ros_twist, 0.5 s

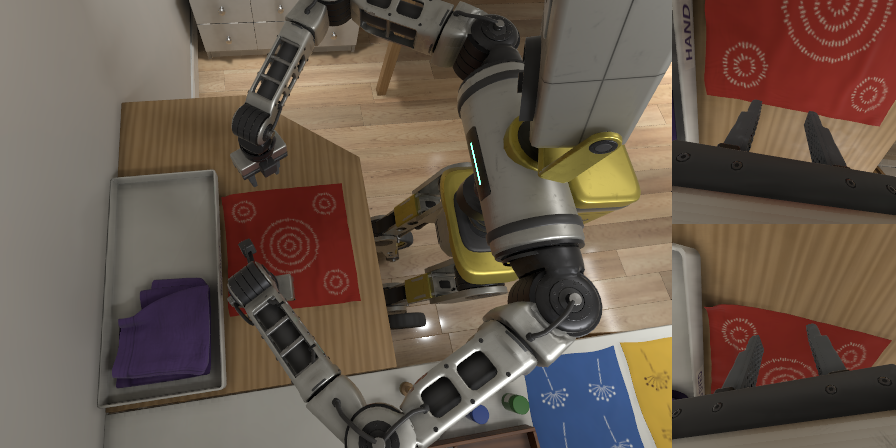R 470 -147 891, 0 0 -100, -86 -51 0, 51. L 459 139 886, -8 -5 -100, -100 -5 8, 50. Base. Camera 397 251 1688, -11 -31 -94, -99 8 8

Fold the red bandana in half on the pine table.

right_twist: {linear: {x: -0.052, y: 0.035, z: -0.022}, angular: {x: 0.00, y: 0.00, z: -0.52}}
right_gripper: {position: 0.051}
left_twist: {linear: {x: -0.056, y: -0.012, z: -0.015}, angular: {x: 0.06, y: -0.08, z: 0.00}}
left_gripper: {position: 0.050}
cmd_vel: {linear: {x: 0.000, y: 0.000}, angular: {z: 0.000}}
